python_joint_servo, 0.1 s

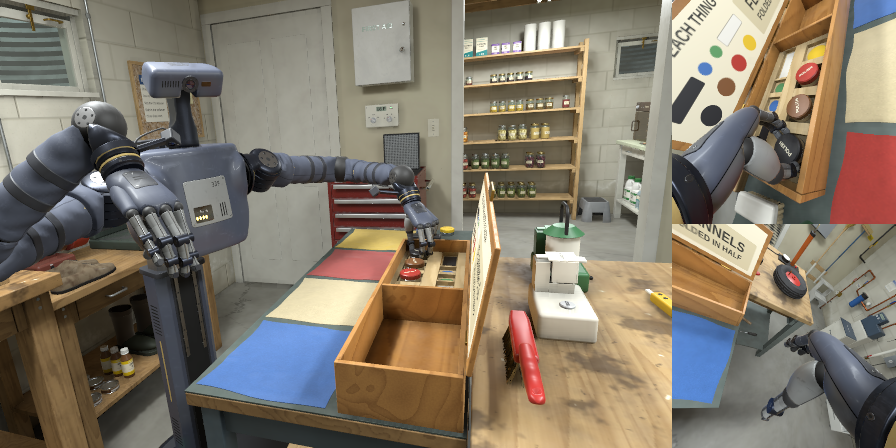R joints 65 65 -28 122 -108 104 -138, 469 -317 247, 0 0 -100, 100 0 0, 96, tips 15 -12 123, 21 106 124, 4 106 125, -13 107 122, -28 104 102. L joints 40 81 -43 105 89 -53 -11, 503 394 53, 0 0 -100, -87 49 0, 45, tips 16 -16 124, 24 -76 125, 7 -77 126, -10 -42 56, -22 -42 51. Torso joints 672. Base. Camera 1039 -618 432, -61 75 -25, 78 62 -7
right.servo_j([1.133, 1.128, -0.486, 2.124, -1.884, 1.808, -2.412])
right.gripper.move(0.096)
right.move_thumb(0.015, -0.012, 0.123)
right.move_index(0.021, 0.106, 0.124)
right.move_middle(0.004, 0.106, 0.125)
right.move_ring(-0.013, 0.107, 0.122)
right.move_little(-0.028, 0.104, 0.102)
left.servo_j([0.707, 1.417, -0.752, 1.831, 1.560, -0.929, -0.193])
left.gripper.move(0.045)
left.move_thumb(0.016, -0.016, 0.124)
left.move_index(0.024, -0.076, 0.125)
left.move_middle(0.007, -0.077, 0.126)
left.move_ring(-0.010, -0.042, 0.056)
left.move_little(-0.022, -0.042, 0.051)
torso.move(0.672)
base.move(0.000, 0.000, 0.000)

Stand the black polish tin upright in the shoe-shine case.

left.gripper.move(0.032)
left.move_thumb(0.016, -0.015, 0.124)
left.move_index(0.024, -0.077, 0.125)
left.move_middle(0.007, -0.078, 0.126)
left.move_ring(-0.010, -0.041, 0.056)
left.move_little(-0.021, -0.042, 0.051)
